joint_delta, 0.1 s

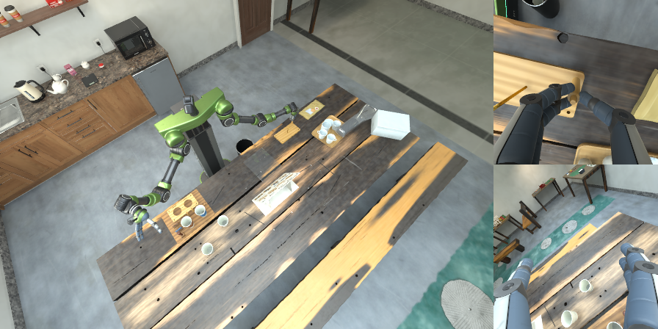R joints 58 71 87 78 -95 107, 578 -655 676, 84 -20 -51, -42 -83 -37, 126, tips 0 -75 146, 12 74 147, -12 74 147. L joints 76 50 46 -15 -61 -155, 232 914 97, 0 -5 -100, -13 99 -6, 5, tips 0 12 144, 12 -10 146, -12 -10 146. Torso joints 581. Base. Camera 1108 -285 1850, -39 24 -89, 63 78 -6

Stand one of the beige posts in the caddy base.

Rt500500500i500500500m500500500 L498500499496500502495t500481491i500519490m500518492 B500500500
